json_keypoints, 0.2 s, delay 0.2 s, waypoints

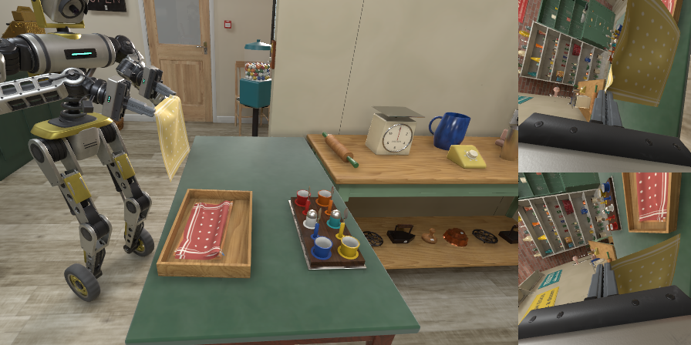R 543 -112 305, 82 44 -36, -32 -17 -93, 1. L 431 98 303, 94 7 -33, -32 -16 -93, 2. Base. Camera 1185 -695 543, -38 80 -46, 89 45 4
{"right": {"points": [443.5, -164.8, 348.1, 545.9, -110.7, 314.8, 539.2, -114.2, 295.1]}, "left": {"points": [318.0, 90.2, 343.0, 427.6, 96.7, 293.3, 434.4, 100.2, 313.4]}, "base": [0.0, 0.0, 0.000]}

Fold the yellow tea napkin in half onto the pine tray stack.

{"right": {"points": [436.2, -179.2, 356.8, 538.7, -125.3, 323.7, 532.3, -128.6, 304.8]}, "left": {"points": [312.3, 77.5, 352.1, 422.3, 84.1, 303.6, 428.6, 87.3, 322.3]}, "base": [0.2, 0.0, 0.000]}
